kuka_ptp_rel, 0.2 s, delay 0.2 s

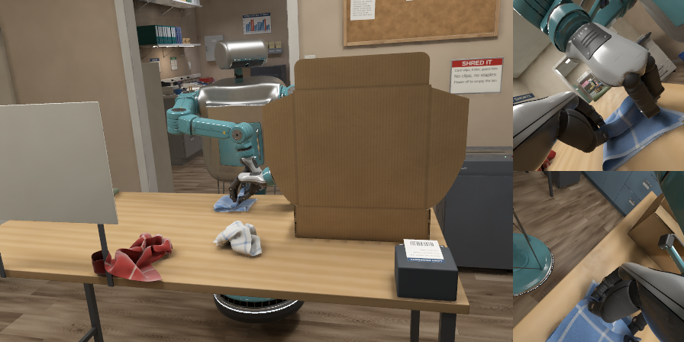R joints 94 -9 -97 71 87 -75 -10, 428 100 40, 1 -49 -87, -1 87 -49, 0, tips 16 41 123, 21 55 125, 4 55 125. L joints 59 39 -57 79 124 -59 -77, 522 102 40, 1 -51 -86, -5 86 -50, 1, tips 16 -40 123, 21 -56 125, 4 -56 125. Torso joints 255. Base. Camera 1883 566 536, -93 -27 -27, -26 96 -7

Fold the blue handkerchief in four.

R: PTP_REL {A1 -0.30, A2 -0.07, A3 0.07, A4 -0.28, A5 -0.26, A6 0.00, A7 -0.18}
L: PTP_REL {A1 -0.35, A2 -0.10, A3 0.22, A4 -0.22, A5 0.27, A6 0.01, A7 -0.44}
L: GRIP(0.0)
